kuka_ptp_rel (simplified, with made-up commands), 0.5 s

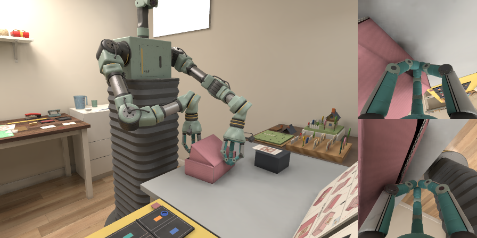R joints 40 12 -65 102 88 -131 -67, 407 -9 865, 4 3 -100, -100 -9 -4, 5, tips 0 -10 147, 9 5 147, -9 5 147. L joints 59 8 -69 51 94 -84 -115, 596 10 860, 2 -31 -95, 100 7 0, 0, tips 0 9 143, 8 3 142, -2 -1 143. Torso joints 490. Base. Camera 1034 -722 1236, -69 69 -22, 70 71 1

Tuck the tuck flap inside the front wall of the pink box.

R: PTP_REL {A1 -1.51, A2 -0.10, A3 0.24, A4 -0.58, A5 -2.42, A6 1.28, A7 -1.73}
R: GRIP(6.4)
L: PTP_REL {A1 -0.01, A2 0.04, A3 -0.01, A4 0.09, A5 0.00, A6 -0.01, A7 0.05}
L: GRIP(3.8)
L: SET_thumb({thumb_x 0.0, thumb_y 21.1, thumb_z 12.8})
L: SET_index({index_x 25.8, index_y -13.6, index_z 19.6})
L: SET_middle({middle_x -25.2, middle_y -13.4, middle_z 20.6})
